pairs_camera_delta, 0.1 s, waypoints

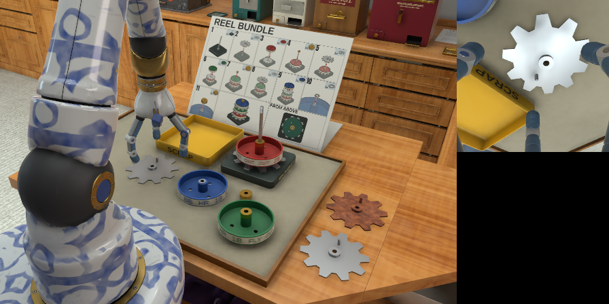R -160 -11 965, -1 85 53, -95 -16 25, 106, tips 0 -61 147, 53 30 147, -52 30 147. Base. Camera 572, 1 -85 -53

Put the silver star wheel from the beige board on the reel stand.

position x=-9 y=+2 z=+1 rotation rx=-0.1 ry=-0.4 rz=+0.1 grip=+1 thumb thumb_x=+0 thumb_y=+0 thumb_z=+0 index index_x=+1 index_y=+0 index_z=+0 middle middle_x=-1 middle_y=+0 middle_z=+0 | base forward=+1 left=+0 turn_left=+0.0
